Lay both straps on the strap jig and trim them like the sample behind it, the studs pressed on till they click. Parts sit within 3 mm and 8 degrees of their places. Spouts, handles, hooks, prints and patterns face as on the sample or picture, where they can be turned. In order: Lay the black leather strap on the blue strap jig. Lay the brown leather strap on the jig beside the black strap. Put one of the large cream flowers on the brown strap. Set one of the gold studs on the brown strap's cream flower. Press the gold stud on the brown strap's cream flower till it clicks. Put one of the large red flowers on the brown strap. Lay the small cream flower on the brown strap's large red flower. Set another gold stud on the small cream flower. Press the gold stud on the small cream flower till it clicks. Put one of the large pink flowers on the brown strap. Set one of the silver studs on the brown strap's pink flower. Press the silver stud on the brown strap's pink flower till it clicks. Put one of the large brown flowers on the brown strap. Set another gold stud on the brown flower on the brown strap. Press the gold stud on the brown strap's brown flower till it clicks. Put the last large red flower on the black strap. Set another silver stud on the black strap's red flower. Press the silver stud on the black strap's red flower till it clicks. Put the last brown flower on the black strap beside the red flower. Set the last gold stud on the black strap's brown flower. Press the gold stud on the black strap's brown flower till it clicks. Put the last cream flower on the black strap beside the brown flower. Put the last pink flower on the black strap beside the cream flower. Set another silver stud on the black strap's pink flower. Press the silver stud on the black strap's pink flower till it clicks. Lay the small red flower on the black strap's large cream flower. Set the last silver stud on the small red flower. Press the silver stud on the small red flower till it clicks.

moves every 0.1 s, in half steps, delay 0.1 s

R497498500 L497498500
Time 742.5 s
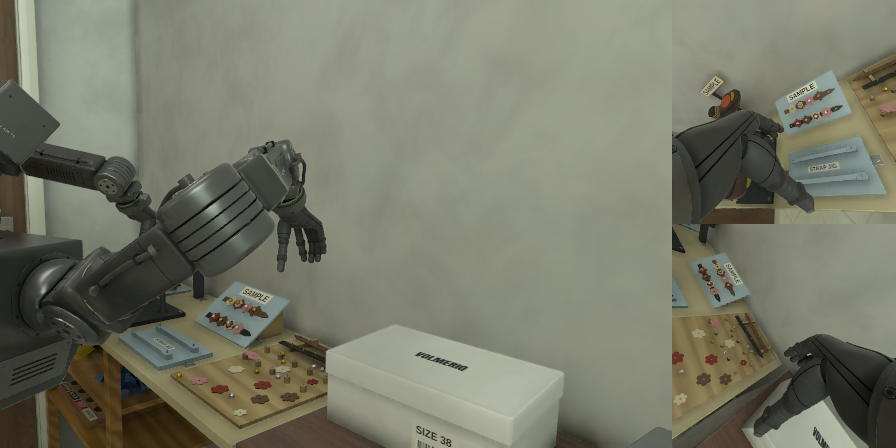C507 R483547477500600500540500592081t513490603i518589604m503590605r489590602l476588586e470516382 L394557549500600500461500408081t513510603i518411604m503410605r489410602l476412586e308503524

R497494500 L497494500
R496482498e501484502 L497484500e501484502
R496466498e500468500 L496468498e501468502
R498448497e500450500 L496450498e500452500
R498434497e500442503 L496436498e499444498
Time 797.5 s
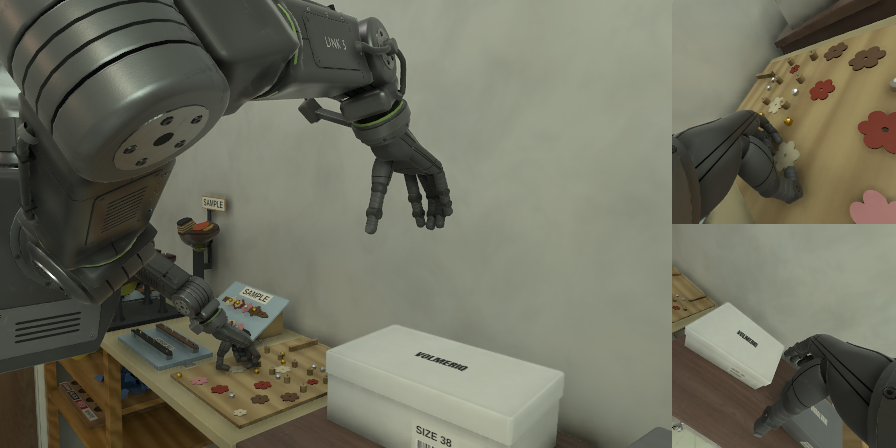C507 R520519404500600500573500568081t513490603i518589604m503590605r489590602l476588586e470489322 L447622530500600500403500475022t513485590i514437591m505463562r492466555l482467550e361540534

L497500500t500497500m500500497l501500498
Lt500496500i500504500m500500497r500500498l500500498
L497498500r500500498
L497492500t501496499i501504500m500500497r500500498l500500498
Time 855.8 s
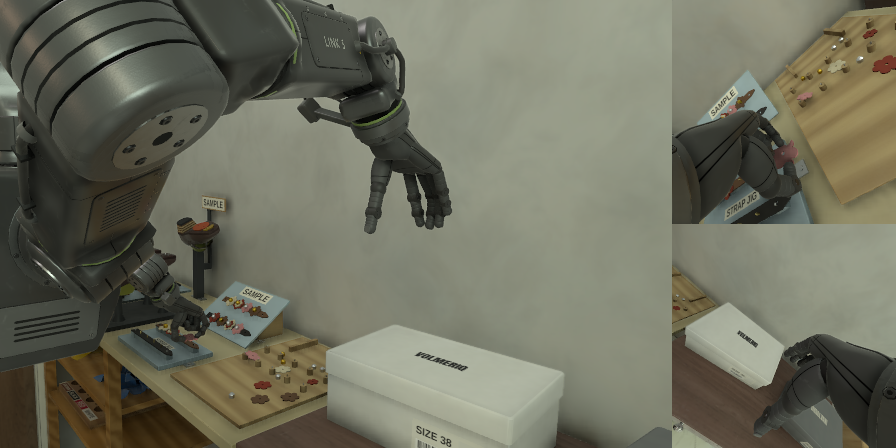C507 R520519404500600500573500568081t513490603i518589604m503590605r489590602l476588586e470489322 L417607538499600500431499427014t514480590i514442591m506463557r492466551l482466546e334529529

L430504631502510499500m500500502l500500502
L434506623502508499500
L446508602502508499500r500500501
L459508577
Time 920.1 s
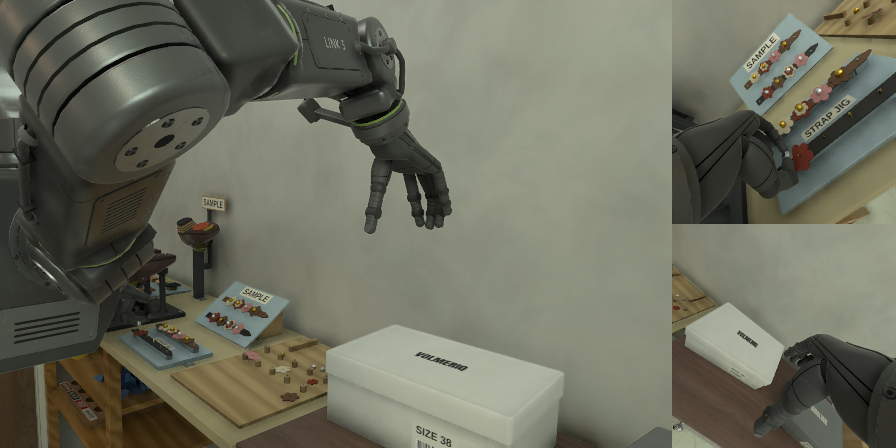C507 R520519404500600500573500568081t513490603i518589604m503590605r489590602l476588586e471489322 L375611573500600500426500433003t515474590i516453592m506463555r492465549l482465544e312528514

L502498496
hold
hold
hold
hold
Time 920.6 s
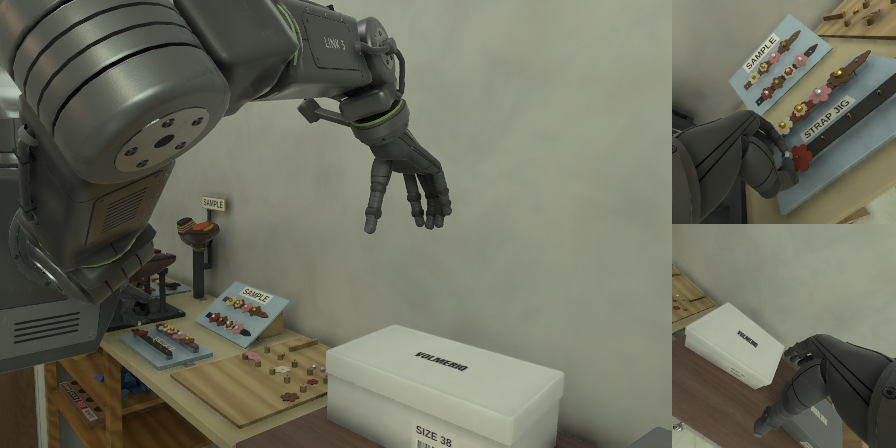C507 R520519404500600500573500568081t513490603i518589604m503590605r489590602l476588586e471489322 L375611573500600500426500433003t515474590i516453592m506463556r492465550l482465545e312528514

L500506497507500500500
L504512495513500498500
L507518492515500497500
L507518492
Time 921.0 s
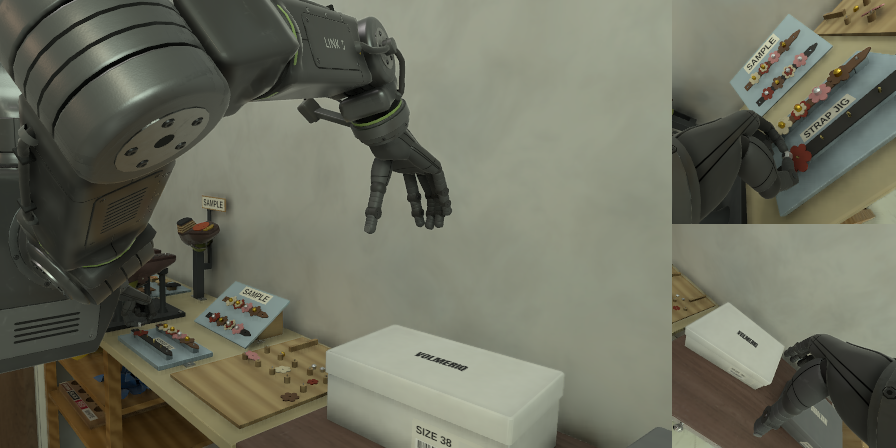C507 R520519404500600500573500568081t513490603i518589604m503590605r489590602l476588586e471489322 L376612573500600504426503433003t515474590i516453592m506463556r492465550l482465545e312528514

L505516494506500498500
L502514496
hold
hold
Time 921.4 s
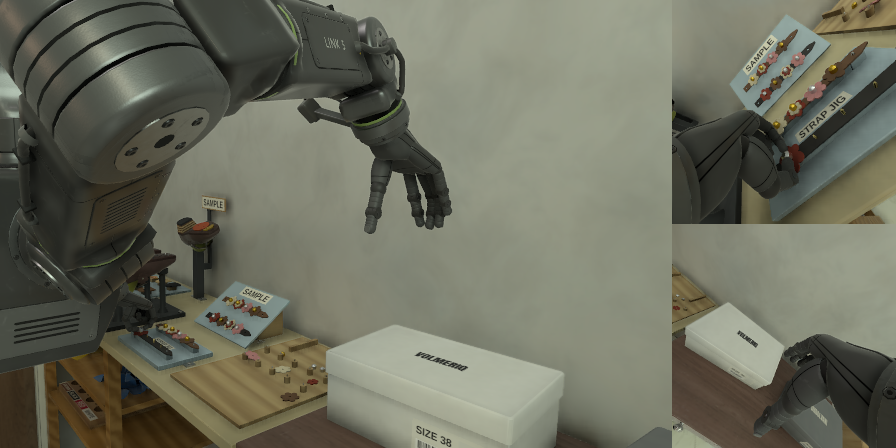C507 R520519404500600500573500568081t513490603i518589604m503590605r489590602l476588586e471489322 L377615572501600508426506433003t515474590i516453592m506463556r492465550l482465545e313528515

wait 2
Li500502499
Lt500499500i500501500
Lt500501500i500499500
Lt500502500i500499500
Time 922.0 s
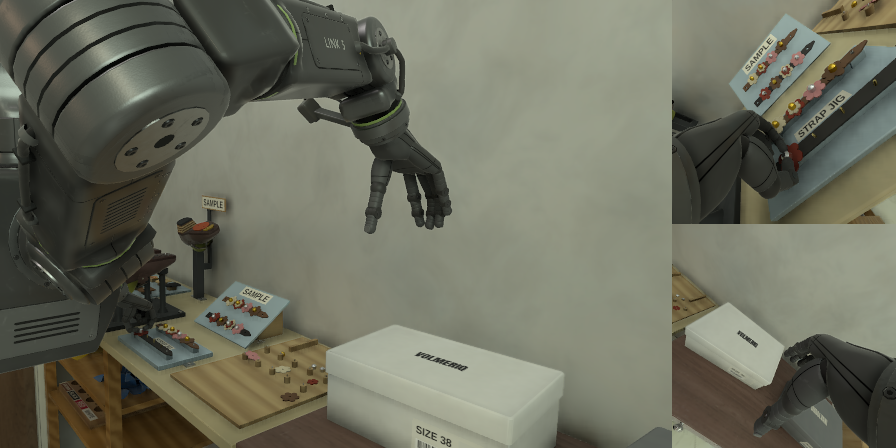C507 R520519404500600500573500568081t513490603i518589604m503590605r489590602l476588586e471489322 L377615572501600508426506433003t515474590i516453592m506463556r492465550l482465545e313528515

Li500499500
hold
L499498498
L497490500491500501500t500499500i500498500m500500501r500500501l500500501
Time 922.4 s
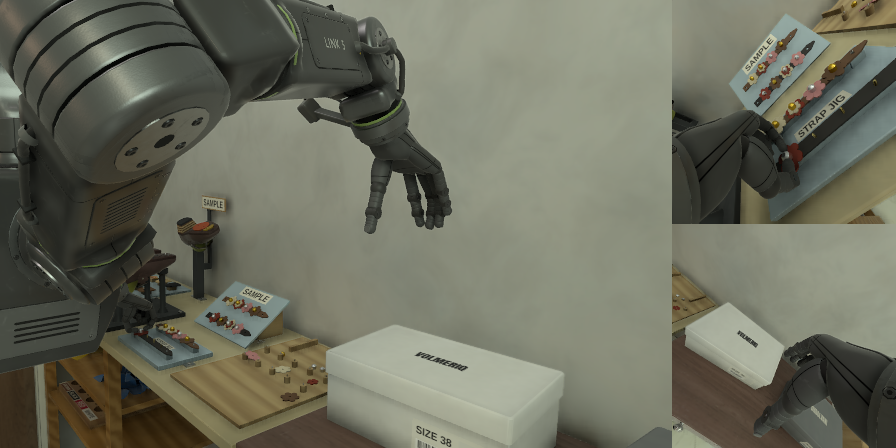C507 R520519404500600500573500568081t513490603i518589604m503590605r489590602l476588586e471489322 L377615572501600508426506433006t515476590i516452592m506463556r492465550l482465545e313528515

L497482500485500503500t500498500i499497499m500501504r500500502l500502502
L497482500484502502500t500497500m500500505l500501503
Li499498500m500500505l500501502
Lm500500503r500500502
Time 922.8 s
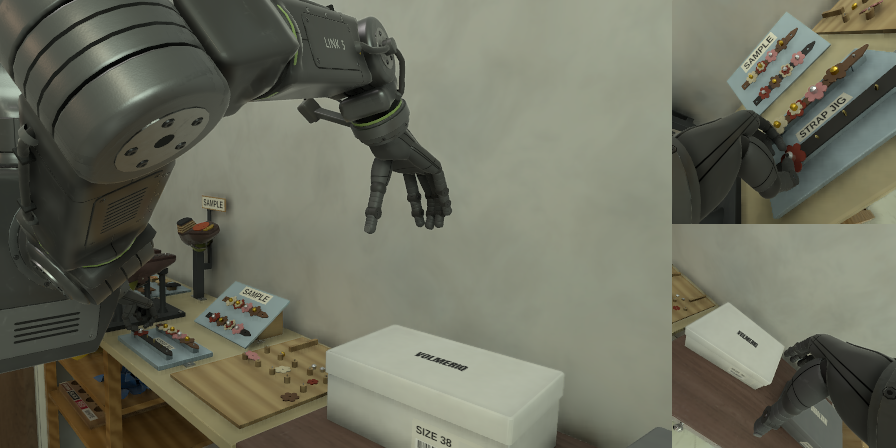C507 R520519404500600500573500568081t513490603i518589604m503590605r489590602l476588586e471489322 L376614572500600502426501433005t514474590i515449591m506463559r492465551l482467547e313528515

Ll500500501
Ll500500501
Lr500500501l500500501
Lt500496500i501505500m499500501r500502502l500500502
hold
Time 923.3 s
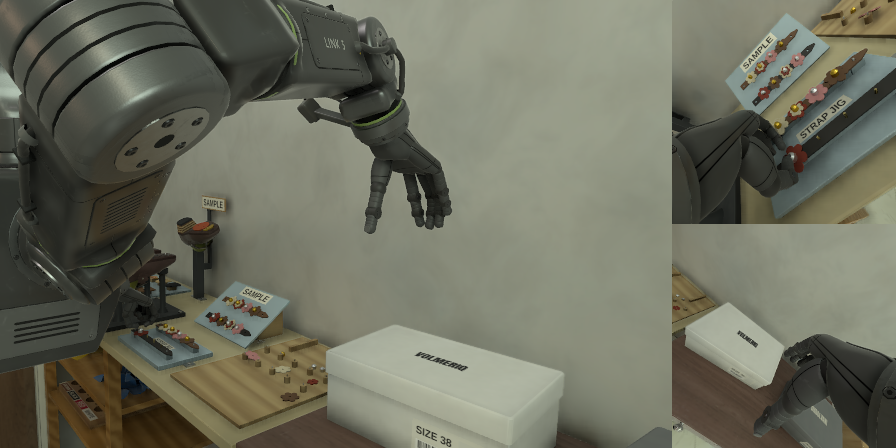C507 R520519404500600500573500568081t513490603i518589604m503590605r489590602l476588586e471489322 L376613572500600500426500433004t515473590i515448592m506463562r492465553l482467548e313528515

Lt500496500i501505500r500501502
Lt500497500i500505499
Lt500497500i500505499
Lt500497500
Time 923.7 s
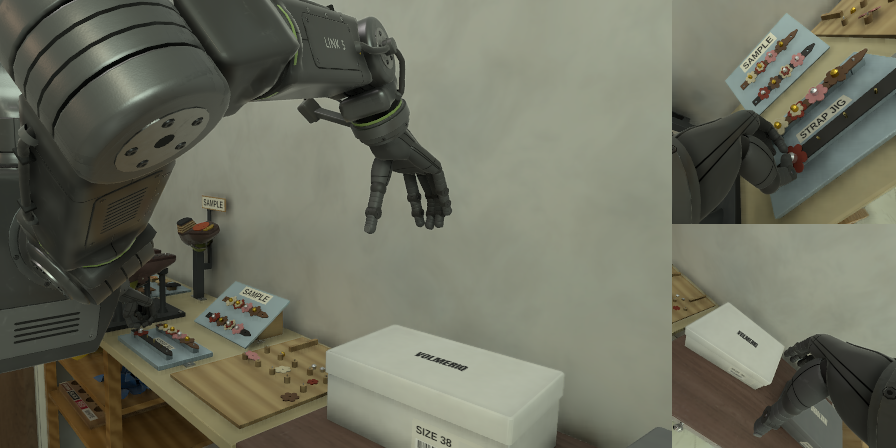C507 R520519404500600500573500568081t513490603i518589604m503590605r489590602l476588586e471489322 L376613572500600500426500433000t515469590i516454592m505464562r492466556l482467550e313528515

L500504497t500497500
L499512498t500496500i500502500
L499524498t500498499i500503499r500500499
L496532498t501496497i501505497m500500498r500500498l501500499
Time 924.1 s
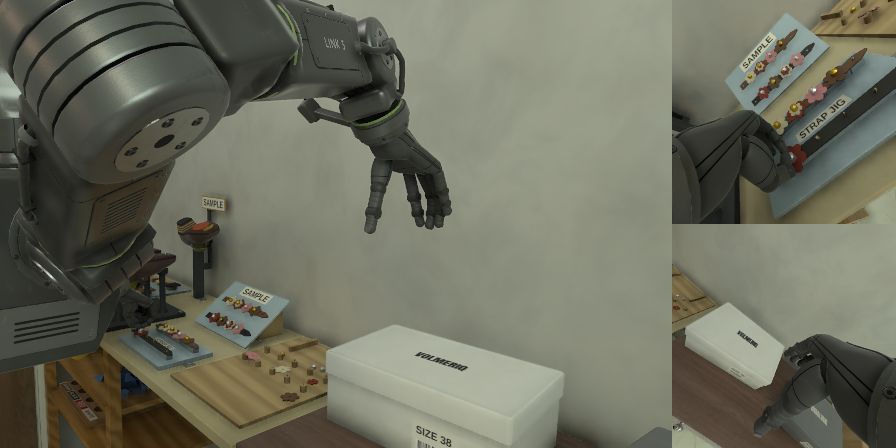C507 R520519404500600500573500568081t513490603i518589604m503590605r489590602l476588586e471489322 L376613572500600500426500433000t514466591i516456592m505464562r492466556l482467550e314528515

L494538499l501500498
Lm500500498r500500498
Lt501495500i501505500m500500498r500500498l500500498
Li501506500
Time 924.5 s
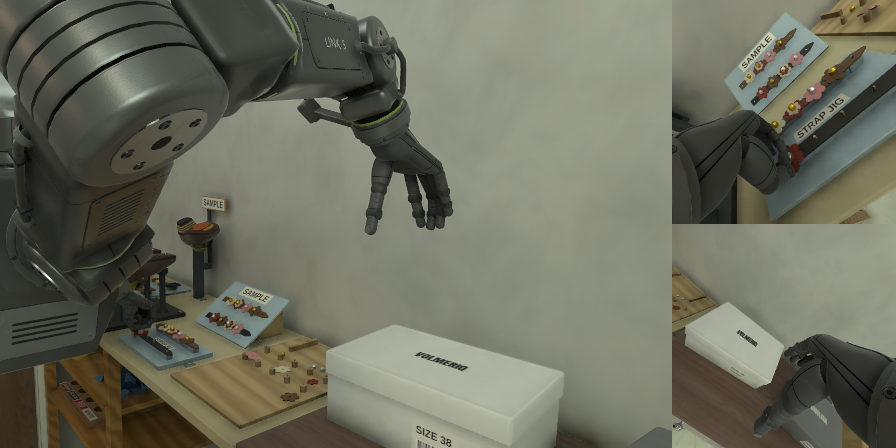C507 R520519403500600500573500568081t513490603i518589604m503590605r489590602l476588586e471489322 L377615572501600501426501433000t514466587i516457588m505464560r492466554l482467548e315528516

Lt501494500m500500498r500499498
Lt501493499i500507499l500500499
hold
Lt502492499i500507499m500500499
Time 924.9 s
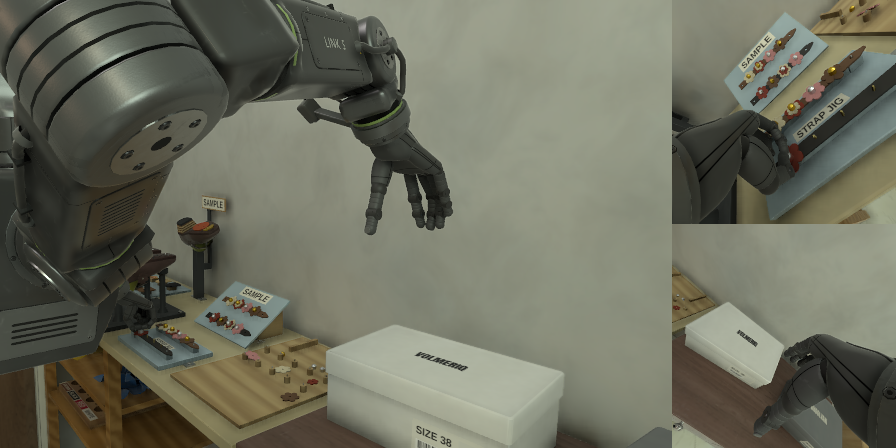C507 R520519403500600500573500568081t513490603i518589604m503590605r489590602l476588586e471489322 L377615572501600501426501433000t514466587i518458588m505464558r492465551l482467547e315528516

L494526502t502492498l500500499
L496508501t501499502i499501501m501500500l501500500
L497488500t500511505i498486504m500500502r500501502l500500501
L498470501t499520504i497477503m500501503r500501504l500500503
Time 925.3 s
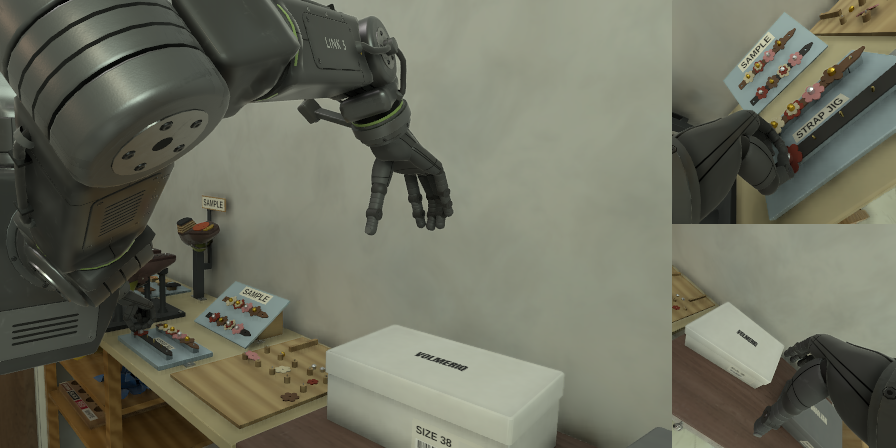C507 R520519403500600500573500568081t513490603i518589604m503590605r489590602l476588586e471489322 L377615571501600500426500433000t513466587i516457588m505464558r492465551l482467546e315528516

L505454496t499522503m500501503
L533452474501506502500t499518500i498485500m500500503
L562460450501514502500t500508499i499494500m500499502l500500501
L591476431500520500500t500502500
